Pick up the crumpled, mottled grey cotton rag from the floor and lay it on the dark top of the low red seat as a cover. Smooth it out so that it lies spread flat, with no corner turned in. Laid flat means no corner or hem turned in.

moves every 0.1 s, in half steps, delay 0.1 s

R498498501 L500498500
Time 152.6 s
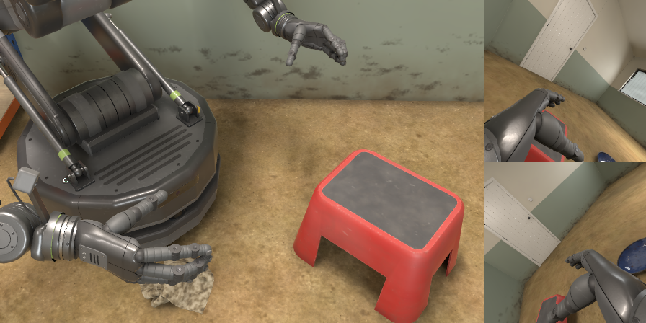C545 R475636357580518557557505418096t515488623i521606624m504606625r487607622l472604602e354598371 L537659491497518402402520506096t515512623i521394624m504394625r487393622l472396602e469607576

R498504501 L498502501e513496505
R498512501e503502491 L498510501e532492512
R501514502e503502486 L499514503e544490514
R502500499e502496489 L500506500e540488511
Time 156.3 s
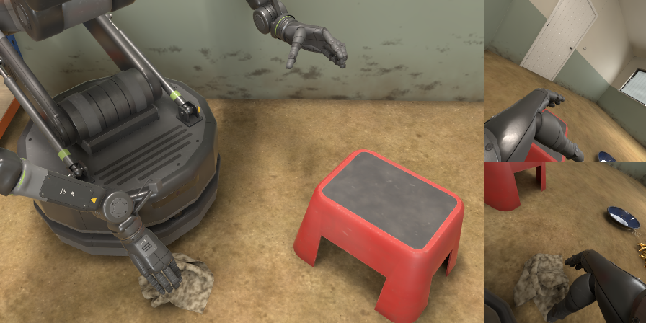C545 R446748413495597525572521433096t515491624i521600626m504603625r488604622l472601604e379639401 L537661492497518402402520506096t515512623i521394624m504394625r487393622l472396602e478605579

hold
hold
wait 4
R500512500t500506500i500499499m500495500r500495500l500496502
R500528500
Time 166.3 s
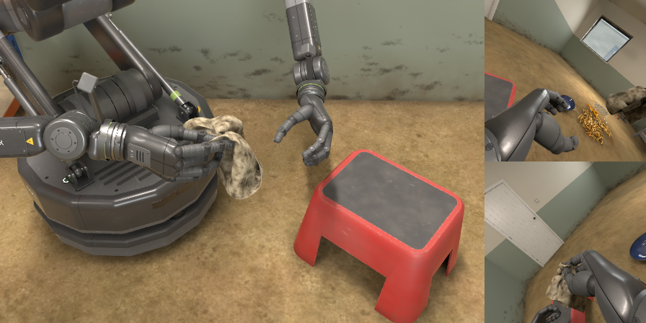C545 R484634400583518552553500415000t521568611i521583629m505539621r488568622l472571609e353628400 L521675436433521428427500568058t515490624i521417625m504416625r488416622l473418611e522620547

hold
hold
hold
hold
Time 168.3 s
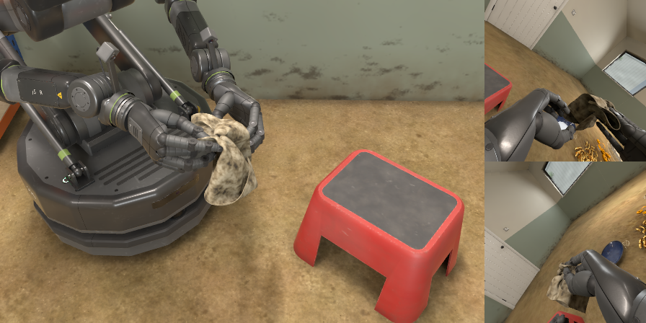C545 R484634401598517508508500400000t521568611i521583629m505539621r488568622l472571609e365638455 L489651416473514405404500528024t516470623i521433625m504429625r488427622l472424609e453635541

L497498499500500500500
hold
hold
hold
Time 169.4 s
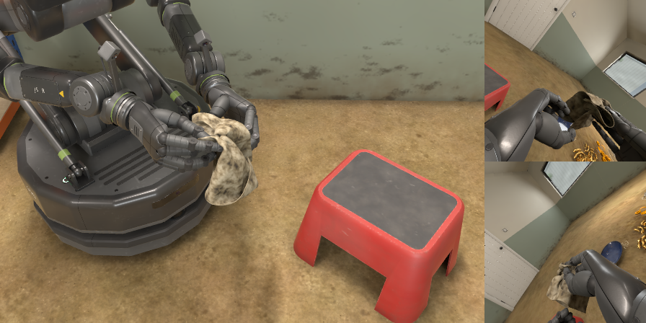C545 R484634401598517507507500400000t521568611i521583629m505539621r488568622l472571609e366637457 L487651412473514405404500527029t515476625i521432626m504432625r488431622l472429609e449636537

L487502453t500495500i500506500m500505500r500505500l500505500
L489500466t500496500i500506500m500505500r500505500l500505500
L493500483t500495500i500506500m500505500r500505500l500505500
Lt500495500i500506500m500505500r500505500l500506500
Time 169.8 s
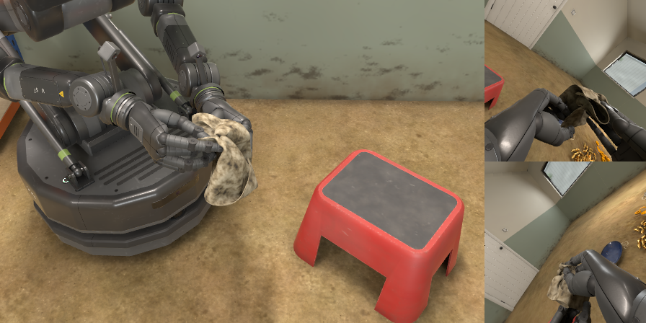C545 R484635401598517507507500400000t521568611i521583629m505539621r488568622l472571609e366637457 L485652404473514405404500527017t515471625i521439626m504437625r488437622l472435609e447638529

Lt500495500i500507500m500505500r500505500l500506500
Lt500495500i500507500m500505500r500505500l500506500
Lt500495500i500507499m500505500r500505500l500506500
Lt500495500i500508498m500505500r500505500l501506500
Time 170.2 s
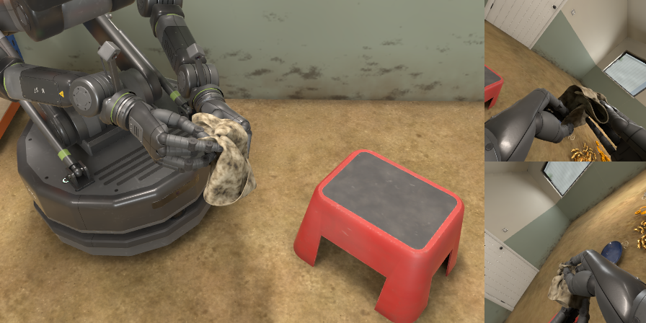C545 R484634401598517507507500400000t521568611i521583629m505539621r488568622l472571609e366637457 L485652404473514405404500527004t515464625i521447626m504444625r488443622l472442609e446638528

Lt500495500m500505500r500505500l501506500
Lt500494500i500504499m500505500r500505500l501506500
Lt500492499m500505500r500506500
L501496502t500491499m500505500
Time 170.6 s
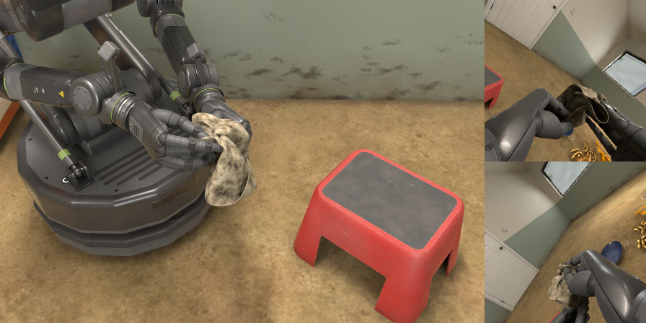C545 R484634401598517507507500400000t521568611i521583629m505539621r488568622l472571609e366637457 L485652404473514405404500527000t515462626i522450626m504449626r488450622l473450610e446638528

L507494514t502481493i498511496m500504498
L515490526t504465483i497519491m501509495
L521488534t507454472i496526486m501512492
L519488531
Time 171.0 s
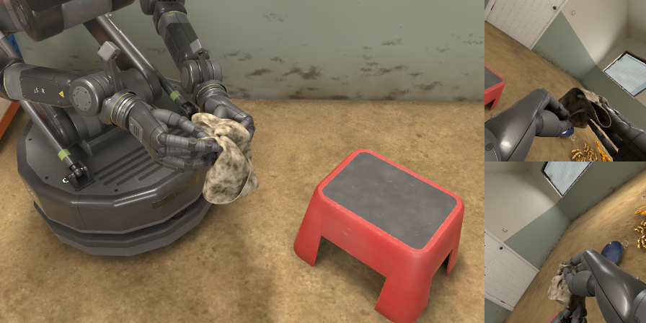C545 R484634401598517507507500400000t521568611i521583629m505539621r488568622l472571609e366637457 L487651407473514405404500527000t515460625i521450626m504451626r488453622l473451609e448638530

L512492521
hold
hold
L500498500
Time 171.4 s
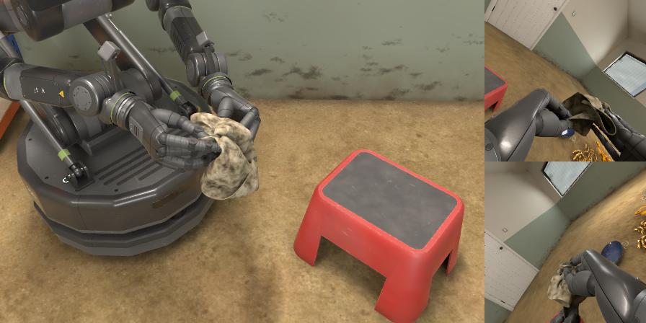C545 R484634401598517507507500400000t521568611i521583629m505539621r488568622l472571609e366637457 L489650410473514405404500527000t515459625i522450626m506451626r488453622l473451609e450637534

hold
hold
hold
hold
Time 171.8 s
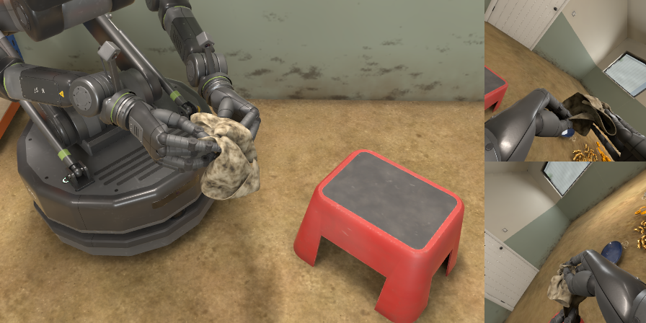C545 R484634401598517507507500400000t521568611i521583629m505539621r488568622l472571609e366637457 L489650410473514405404500527000t515459625i522450626m506451626r488453622l473451609e450637534

hold
hold
hold
R498500501500494500500 L508488504502504499500
R496504501499488503500 L517474510506508498500
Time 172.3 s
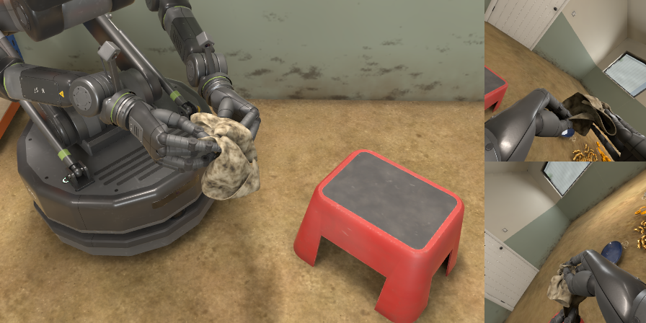C545 R484635401598517507507500400000t521568611i521583629m505539621r488568622l472571609e366637457 L489650410473514405404500527000t515459625i522450626m506451626r488453622l473451609e450637534

R494508502498482504500 L529454517509514496500e582508533
R495512503499476506500 L534442520511518495500e609506538
R500516510497470507500 L538430520513522494500e633504534
R503520515497466507500 L535424515514524493500e641498521
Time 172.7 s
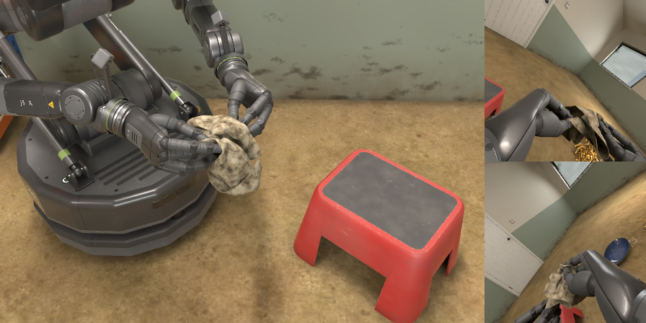C545 R483637402596520521521500402000t521568611i521583629m505539621r488568622l472571609e359638444 L495641414464521409407501537000t515459625i522450626m506450626r488453622l473451609e464638540

R510520522497468507500 L526424506516524491500e636494503
R514518524499472506500 L517432500514522493500e620492487
R515512521499478506500 L510446498509516496500e592492482
R509510516499484506500 L506462498506512498500e565494484
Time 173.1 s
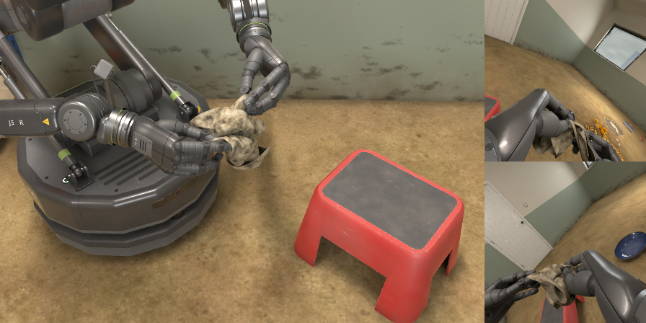C545 R485641407589524539541500409000t521568611i521583629m505538620r488568622l472571609e355636422 L499628415452532419414500551000t515459625i522450626m506450626r488453622l473451609e490638542

R504506509 L503474498e536496489
Rm500498499 Le514498495
R498504501500500500500l500499500 L501492502499500498500
R497502499
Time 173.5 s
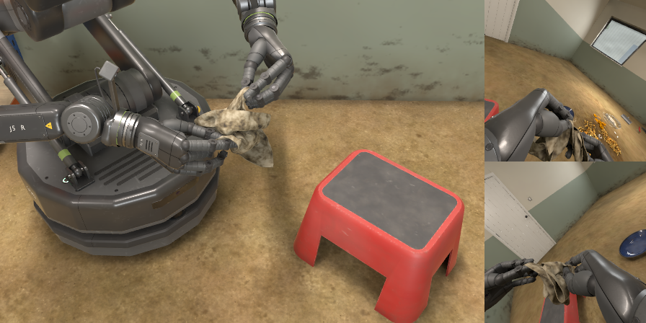C545 R486642409586526544546500411000t523568611i521583629m505537620r488568622l472571609e356635416 L499625415449534421416499554000t515459625i522450626m506450626r488453622l473451609e498637539

Rt497506496
hold
Ri499492500
hold
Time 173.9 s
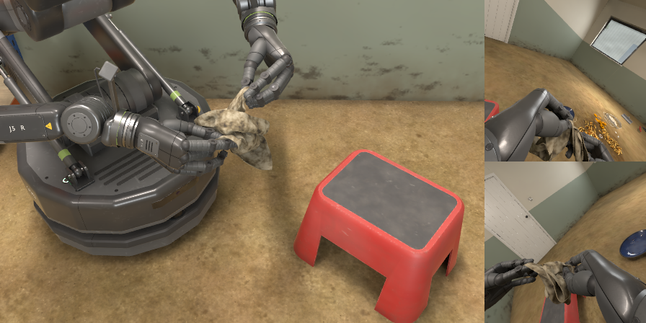C545 R486642409586526544546499411000t523569611i521583629m505538620r488568622l472570609e356635415 L499625415449535422416500555000t515459625i522450626m506450626r488453622l473451609e498637539

hold
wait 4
Rt496504497m500500499
Rt494487506i499495499m499513504r500505500l500505500
Rt492459513i500498497m499529506r500512500l500511500
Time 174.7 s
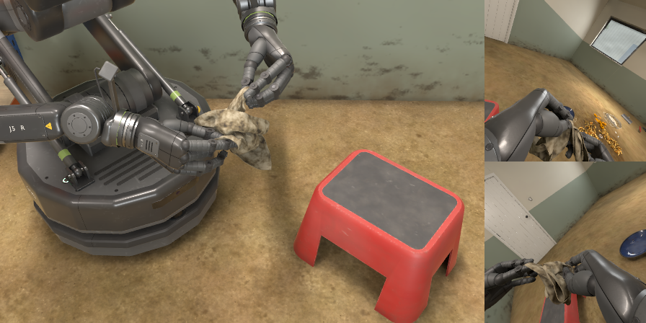C545 R486642409586526544546499411000t523569611i521583629m505538620r488568622l472570609e356635415 L499625415449535422416500555000t515459625i522450626m506450626r488453622l473451609e498637539

Rt492444514i500504498m499538506r500512500l500514500
Rt493448508i501505497m500537501r500510500
Rt497469501i500503499m500521499l501505500
Rt499490499m500509499
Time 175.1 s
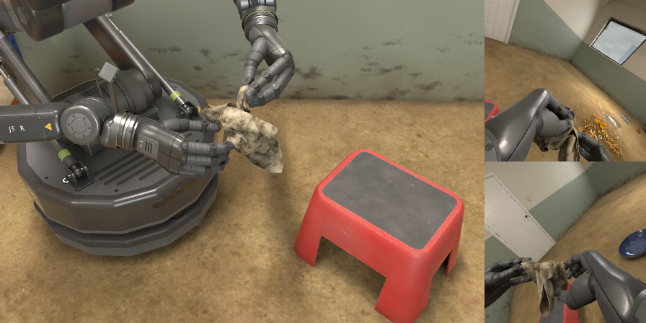C545 R486642409586526544546500411045t516519625i521584626m504575626r488581622l472584610e355635416 L500624415449534421416500554000t515459625i522450626m506450626r488453622l473451609e498637539

Rt500499500m500501500l500501500
Rt500503501
hold
Rt500501500
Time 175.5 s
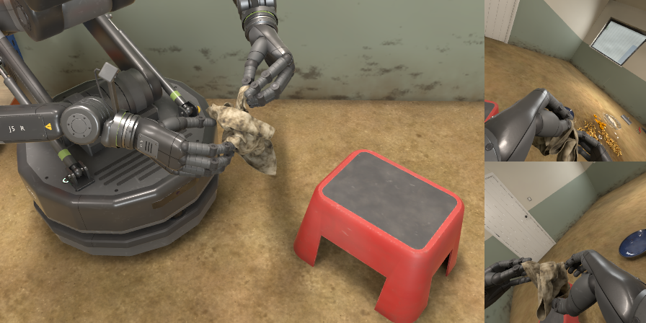C545 R486642409586526544546500411060t515509624i521584626m504584625r488583622l472586610e356635416 L500624415449534421416500554000t515459625i522450626m506450626r488453622l473451609e498637540

Rt500501500i500499500r500498500l500498500
Rt501506499i500497499m500499500r500495500l500495500
Rt501511499i500494500m500497500l500495500
Rt501509499i500495500r500496499l500496500
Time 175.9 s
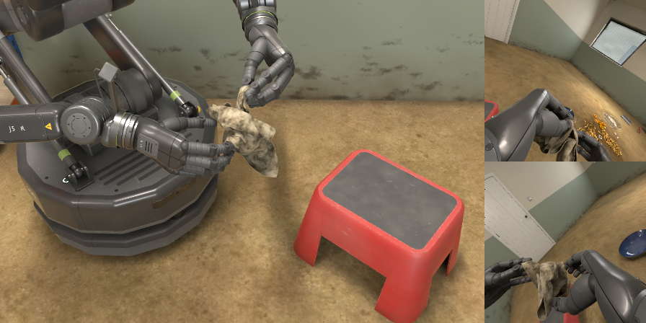C545 R486642409586526544546500411057t515511625i521582625m504583625r488581622l472583610e356635416 L500624415449534421416500554000t515459625i522450626m506450626r488453622l473451609e498637540

Ri500496500m500496500r500496499l500496500
R497500499t499495500i500501500m500498500r500498500l500498500
R493508493t499490501i500506500m500503500r500507500l501506500
R485514486500498500500l501506500
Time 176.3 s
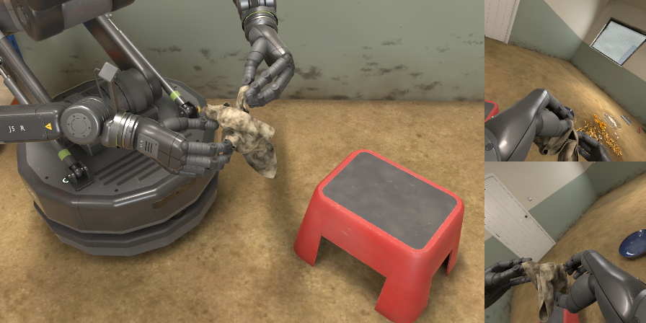C545 R486642409586526544546500411044t516519624i521577625m504579625r488576621l472578610e355635416 L500624415449534421416500554000t515459625i522450626m506450626r488453622l473451609e498637539

R483520483l500506500
R481522479502498499500
R476530476502498499500
R467538467501496497500
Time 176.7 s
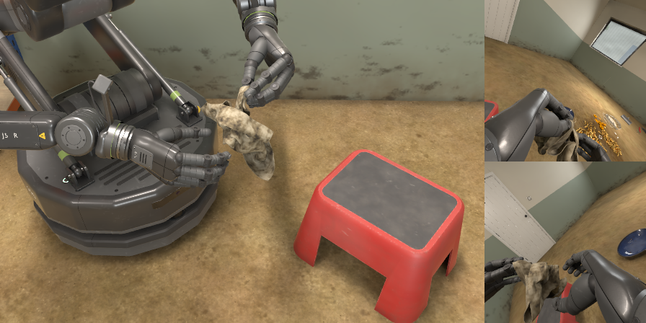C545 R483646405586525545547500411058t515510625i521583625m504583625r488584621l472586610e353633414 L499624415449534421416500554000t515459625i522450626m506450626r488453622l473451609e498637539

R461544461
R459548458501496497500
R459550458
R459552455502496499500
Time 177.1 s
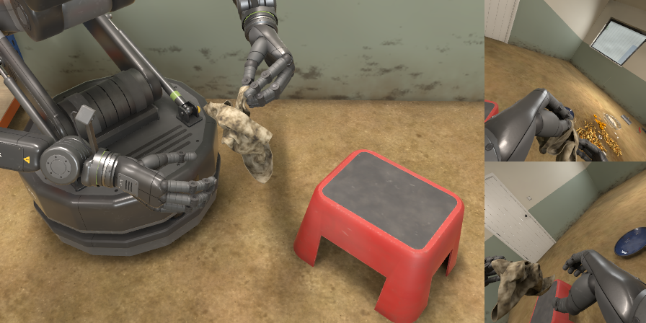C545 R476655398585524547549500413058t515510625i521583625m504583625r488584621l472586610e348629410 L499624415449534421416500554000t515459625i522450626m506450626r488453622l473451609e498637539

R458552456502496499500
R459550455501496497500e497490482
R459550458501496497500e501496487
R461548459501496497500
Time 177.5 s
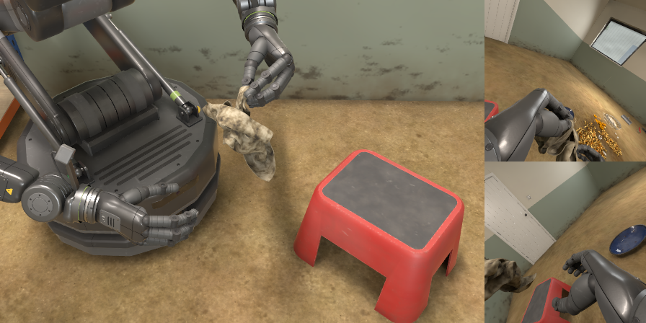C545 R468665389584522550551500414058t515510625i521583625m504583625r488584621l472586610e347626406 L499624415449534421416500554000t515459625i522450626m506450626r488453622l473451609e498637539

R466540465
R476528476502498499500
R486514488
hold
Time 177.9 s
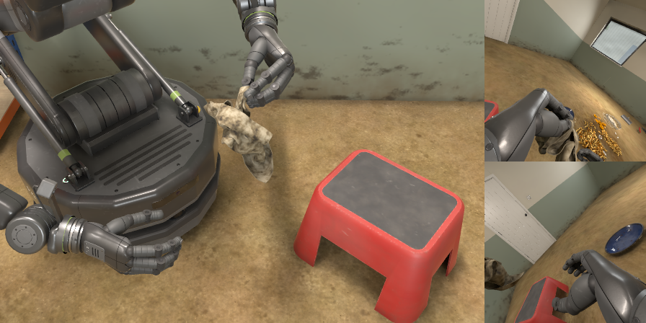C545 R461674382583521552553500415058t515510625i521583625m504583625r488584621l472586610e348626403 L499624415449534421416500554000t515459625i522450626m506450626r488453622l473451609e498637539

hold
hold
hold
hold
